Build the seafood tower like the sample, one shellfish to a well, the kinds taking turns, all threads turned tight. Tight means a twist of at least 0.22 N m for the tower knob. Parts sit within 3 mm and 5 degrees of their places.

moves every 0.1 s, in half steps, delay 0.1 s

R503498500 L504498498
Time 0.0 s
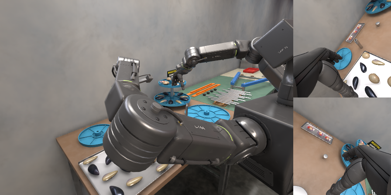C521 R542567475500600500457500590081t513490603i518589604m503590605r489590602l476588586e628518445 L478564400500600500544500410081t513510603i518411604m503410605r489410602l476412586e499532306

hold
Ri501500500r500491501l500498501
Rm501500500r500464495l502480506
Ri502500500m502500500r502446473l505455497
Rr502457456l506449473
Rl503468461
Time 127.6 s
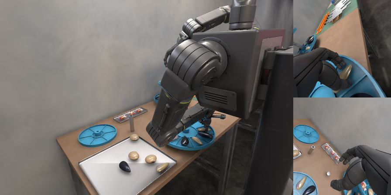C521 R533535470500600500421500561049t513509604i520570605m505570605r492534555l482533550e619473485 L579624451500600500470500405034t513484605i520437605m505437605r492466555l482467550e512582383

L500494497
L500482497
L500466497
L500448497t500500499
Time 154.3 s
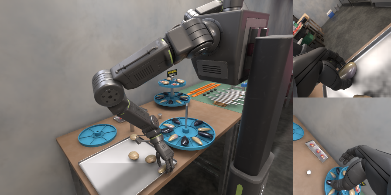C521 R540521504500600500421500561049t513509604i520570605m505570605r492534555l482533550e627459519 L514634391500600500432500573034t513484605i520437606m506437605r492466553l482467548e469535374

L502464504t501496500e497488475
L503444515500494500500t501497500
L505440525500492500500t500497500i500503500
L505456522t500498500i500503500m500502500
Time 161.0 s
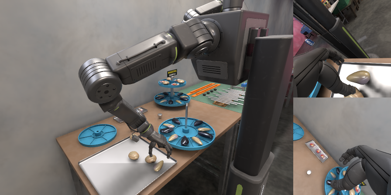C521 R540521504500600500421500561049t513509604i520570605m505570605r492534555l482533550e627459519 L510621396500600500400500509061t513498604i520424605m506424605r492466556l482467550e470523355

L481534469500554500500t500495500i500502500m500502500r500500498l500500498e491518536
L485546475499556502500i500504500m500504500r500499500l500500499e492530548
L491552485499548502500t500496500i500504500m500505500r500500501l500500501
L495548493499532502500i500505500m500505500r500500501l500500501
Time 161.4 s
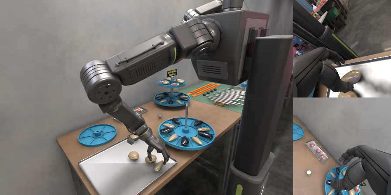C521 R540521504500600500421500561049t513509604i520570605m505570605r492534555l482533550e627459519 L507626392500600501405500532047t513489604i520430606m506430605r492466554l482467549e470526358

L500542497t500496500i500502500m500502500
L503530500500508500500t500496500r500500498l500500498
L506518502t500499500i500501500m500501500r500500499l501500500
L508508506r500500501l500500501
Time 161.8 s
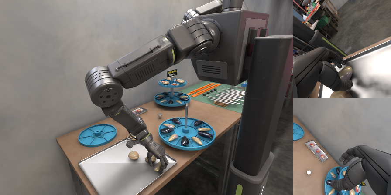C521 R540521504500600500421500561049t513509604i520570605m505570605r492534555l482533550e627459519 L506633391500600500411500545039t513485604i520434606m506434605r492466555l482467550e470531364

L508502509r500500501l500500501
L508500512
L508500512
L508502509
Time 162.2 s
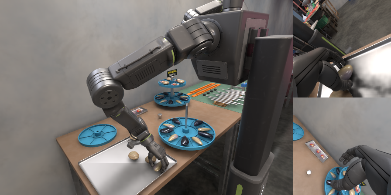C521 R540521504500600500421500561049t513509604i520570605m505570605r492534555l482533550e627459519 L507634393500600500411500545038t513486604i520435606m506435605r492466556l482467550e470532365

L506504505
L503504503
Lt499501500
hold
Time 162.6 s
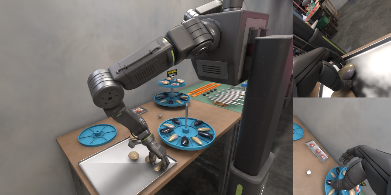C521 R540521504500600500421500561049t513509604i520570605m505570605r492534555l482533550e627459519 L508634394500600500411500545038t513486604i520435606m506435605r492466556l482467550e470532366

hold
L502504501t499495500i500505500m500505500
L502504504
L502506504502500501500i500506500m500505500
Lt499495500i499506500m500504500
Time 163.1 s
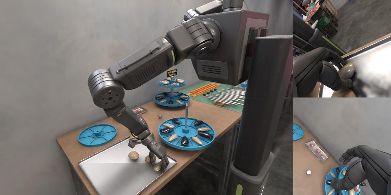C521 R540521504500600500421500561049t513509604i520570605m505570605r492534555l482533550e627459519 L508634394500600500411500545033t513484605i520438606m506439605r492466556l482467550e470533366

L500506500t499498500i499502500m500501500
Lt499496499i499503499m499502499r500500498l500500498
Lt500494499i499504499m499503499
Lr500500497l501500498
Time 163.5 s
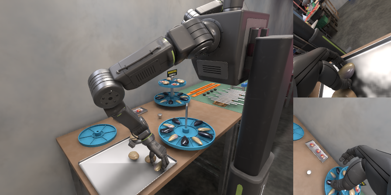C521 R541521504500600500421500561049t513509604i520570605m505570605r492534555l482533550e627459519 L508634394500600500411500545032t513484605i520438606m506440605r492466555l482467550e470533367

L500500500l501499498
L500494500
L502478501
L504458508500498500500r500499499
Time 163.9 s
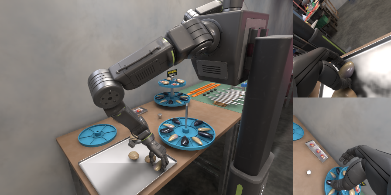C521 R540521504500600500421500561049t513509604i520570605m505570605r492534555l482533550e627459519 L508634394500600500411500545027t513481604i520441605m505442605r492466552l483466547e470533367

L508436525500496500500m500502500
L512422546500494500500
L518420576500492500500t499497500e484476526
L520428602500490500500i500502500
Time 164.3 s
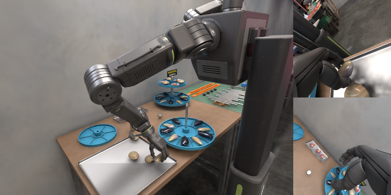C521 R540521504500600500421500561049t513509604i520570605m505570605r492534555l482533550e627459519 L509625399500600500410500543026t513481604i520441605m505442605r492465552l483466547e469529365

L525442624500490500500
L526458635500488500500
L530470641500490500500t500496499i500503500m500503499
L530480643500488500500
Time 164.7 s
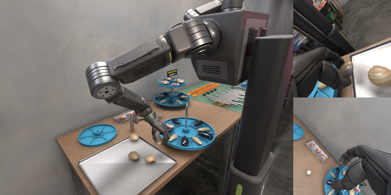C521 R540521504500600500421500561049t513509604i520570605m505570605r492534555l482533550e627459519 L512616417500600500408500538026t512481605i520442605m505442605r492465552l483466547e466528374

L534484644501490498500e512526618
L539488643501488498500e519524619
L547488642503488500500
L555488638502488501500
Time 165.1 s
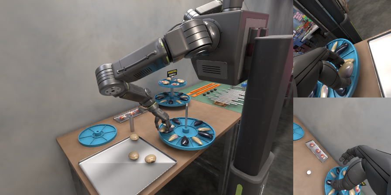C521 R540521504500600500421500561049t513509604i520570605m505570605r492534555l482533550e627459519 L517614440500600500406500533025t512481604i520442606m505443605r492465552l483466547e467532391

L569488631502488501500
L582490621502490501500e549522610
L600490602500490500500e554520601
L614492585501490498500t501495500e558518594
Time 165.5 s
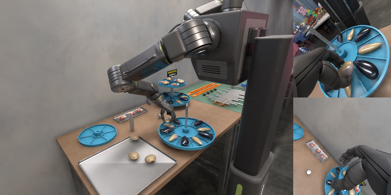C521 R540521504500600500421500561049t513509604i520570605m505570605r492534555l482533550e627459519 L527612460500600500404500527025t512481604i520442606m505443605r492465552l483466547e473536409

L626498567503488500500
L630510552503488500500
L619528538503490500500
L597544527503490500500t501497499i500501500m500502500
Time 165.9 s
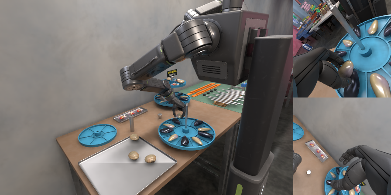C521 R541521504500600500421500561049t513509604i520570605m505570605r492534555l482533550e627459519 L546612472500600500402500522025t513481605i520442606m505443605r492465552l483466547e483539423

L565552515m500501500
L538550508t500498499r500500501l500500501
L517536501500498500500
L507520498t500496499i500502499m500502499
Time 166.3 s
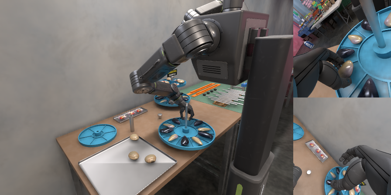C521 R541521504500600500421500561049t513509604i520570605m505570605r492534555l482533550e627459519 L556620475500600500402500518026t514481604i520442606m505443605r492465552l482466547e492545429

Lt500495499
Lr500500499l500500499
Lm500502500
hold
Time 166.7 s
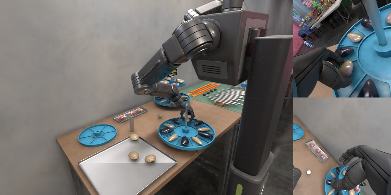C521 R541521504500600500421500561049t513509604i520570605m505570605r492534555l482533550e627459519 L557622475500600500402500518025t513480604i520442605m505443605r492465552l482466547e494547429

hold
hold
L498498496
L497498495
hold
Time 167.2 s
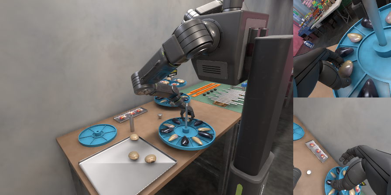C521 R541521504500600500421500561049t513509604i520570605m505570605r492534555l482533550e627459519 L557622475500600500402500518025t513480604i520442605m505443605r492465552l482466547e494547429

hold
hold
hold
L500502497511506506500
L501504498523512513500e492484506
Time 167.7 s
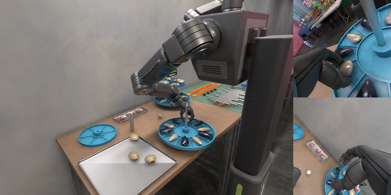C521 R541521504500600500421500561049t513509604i520570605m505570605r492534555l482533550e627459519 L556622475500600500402500518025t513480604i520442605m505443605r492465552l482466547e494547429

L500506497532518518500
L501506496533518519500
L501504496525514513500
Lt500497500m500502499
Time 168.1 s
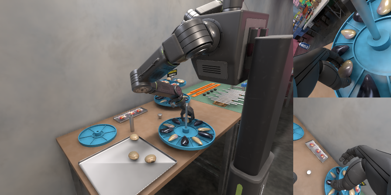C521 R541521504500600500421500561049t513509604i520570605m505570605r492534555l482533550e627459519 L556623475491598515404488525025t513480604i520442605m505443605r492465552l482466547e492545429

L500502497t500499500i500501500m500501500
Lt500501500i500499500m500499500
Lt500501500i500498500m500498500
Lt500502500i500497500m500497500
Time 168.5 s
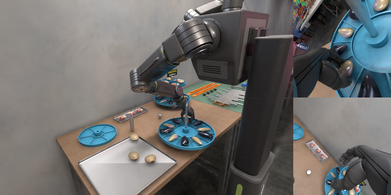C521 R541521504500600500421500561049t513509604i520570605m505570605r492534555l482533550e627459519 L556623475490597520405485527026t513481604i520442605m505443605r492465552l482466547e492544429

hold
hold
Li500497501
Li500497501
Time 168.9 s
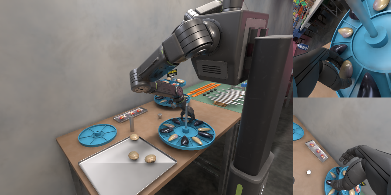C521 R541521504500600500421500561049t513509604i520570605m505570605r492534555l482533550e627459519 L556623475490598520405485527029t513483604i520441605m505440605r492465552l482466547e492544429

L503496497t500499500i500496501
L501490498
L501480498
L500470497498500499500
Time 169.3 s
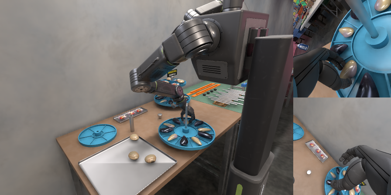C521 R541521504500600500421500561049t513509604i520570605m505570605r492534555l482533550e627459519 L556622475490598520405485527030t513482604i520438606m505440605r492465552l482466547e492544429

L498460499489500494500i500501499m500498500r500500502l500500501
L497456500478502489500t500501500l500501502
L496456502470502486500
L499458502467502483500t499501500r500500502l500501502
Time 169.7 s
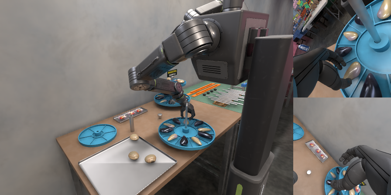C521 R541521504500600500421500561049t513509604i520570605m505570605r492534555l482533550e627459519 L556617475493599513405489528031t513482604i520439605m505439605r492466553l482467548e490542430

L499470502475502487500
hold
L501492498r500501501
hold
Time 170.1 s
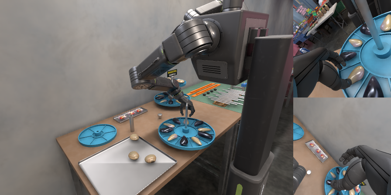C521 R541521504500600500421500561049t513509604i520570605m505570605r492534555l482533550e627459519 L556612476500600501404499530032t513483604i520439605m505438605r492466555l482468550e491541432

hold
hold
L493510484496506489500
L486524473492510478500
L484538472490514471500
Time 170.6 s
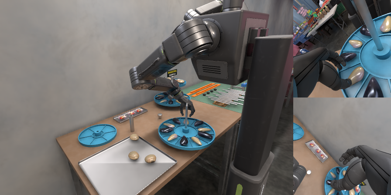C521 R541521504500600500421500561049t513509604i520570605m505570605r492534555l482533550e627459519 L556613475502600499405502531032t512483604i520439605m505438605r492467556l482468550e492542432

L488544477492514472500
L491542485e522528495
L496534492498506490500
L501522496
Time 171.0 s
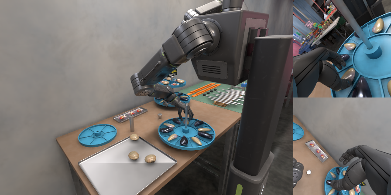C521 R540521504500600500421500561049t513509604i520570605m505570605r492534555l482533550e627459519 L554619471515599494408516537032t512483604i520439605m505438605r492467556l482468550e494548428

L504510498
L506504499500500500500
L506500499
L507500501
